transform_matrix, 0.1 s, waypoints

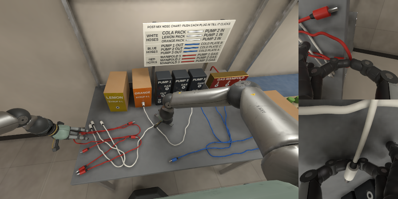R 575 -182 4, 36 -15 -92, 77 61 20, 0, tips 0 -7 128, 23 77 145, 0 4 129, -23 83 143. L 501 393 50, 17 -19 -97, 0 98 -20, 0, tips 0 11 131, 23 -78 145, 0 -3 133, -23 -78 145. Base. Camera 133 -9 740, 66 -9 -75, -13 -99 0
right matrix: -0.527 0.769 0.360 0.575 0.782 0.605 -0.149 -0.182 -0.333 0.203 -0.921 0.004; gripper: 0.000; thumb: 0.000 -0.007 0.128; index: 0.023 0.077 0.145; middle: 0.000 0.004 0.129; ring: -0.023 0.083 0.143
left matrix: -0.985 0.002 0.171 0.501 -0.031 0.981 -0.193 0.393 -0.169 -0.195 -0.966 0.050; gripper: 0.000; thumb: 0.000 0.011 0.131; index: 0.023 -0.078 0.145; middle: 0.000 -0.003 0.133; ring: -0.023 -0.078 0.145
base: 0.000 0.000 0.000

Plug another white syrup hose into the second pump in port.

right matrix: -0.528 0.771 0.356 0.575 0.780 0.606 -0.155 -0.182 -0.335 0.195 -0.922 0.004; thumb: 0.000 -0.008 0.126; index: 0.023 0.085 0.141; middle: 0.000 0.001 0.123; ring: -0.023 0.091 0.138
left matrix: -0.984 -0.011 0.176 0.502 -0.044 0.982 -0.186 0.393 -0.171 -0.190 -0.967 0.049; thumb: 0.000 -0.012 0.111; middle: 0.000 0.029 0.100; ring: -0.023 -0.078 0.144
base: 0.000 -0.001 0.000
